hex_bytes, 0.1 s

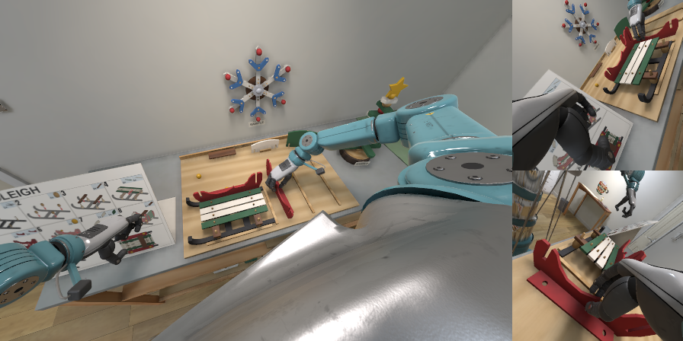R 87 593 380, -6 100 -3, -94 -7 -32, 15, tips 15 32 124, 24 62 125, 6 62 125. L -337 487 134, 1 100 0, -18 0 -98, 27, tips 16 -18 107, 16 -76 108, 6 -43 74. Base. Head -35 52. Camera 653, 0 79 62, 100 0 0

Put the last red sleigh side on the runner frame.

800800800800800800DD58017EF80080082580180080F801800800800800800800B84800800800800800800800800800800800800800800
